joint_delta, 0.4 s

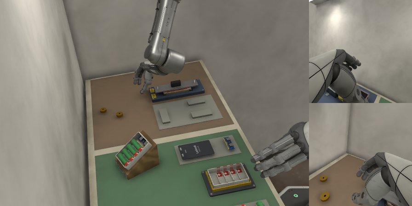R joints 38 83 -77 99 -148 82 -12, 435 -655 113, 35 -31 -89, -38 -91 17, 42, tips 14 22 134, 26 79 135, 7 80 135, -11 43 71. L joints 18 25 -38 126 -15 -59 90, 611 68 340, 53 -61 -59, -85 -35 -40, 104, tips 9 10 133, 25 -112 135, 7 -113 135, -11 -113 131. Torso joints 915. Base. Camera 1149 425 944, -48 -66 -58, -76 64 -10

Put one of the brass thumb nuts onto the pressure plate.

R531400497361451484423499t500500500i499501499m500500500r500500500 L499500500502499500500500 B500500500
